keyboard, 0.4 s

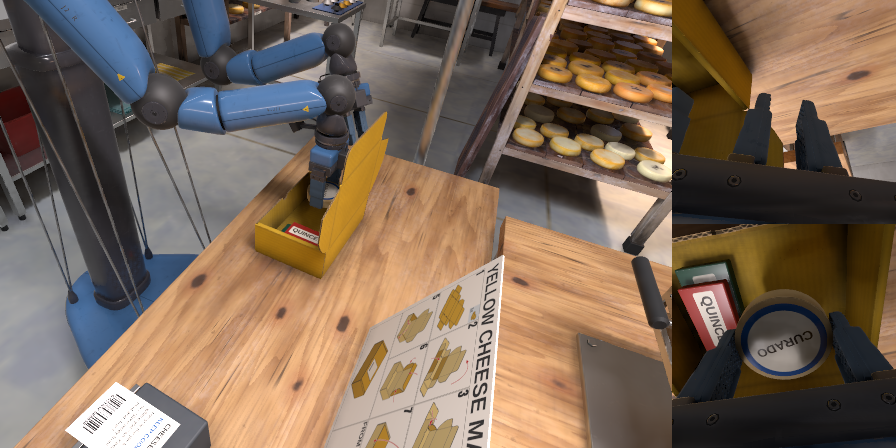R 45 538 764, 2 100 1, 40 -1 92, 79. L 115 483 925, 33 91 -26, 79 -11 60, 26. Base. Camera 643, 8 63 77, 99 -13 0

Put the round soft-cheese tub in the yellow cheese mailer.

R> d4 f7 w10 e1 j1 x3
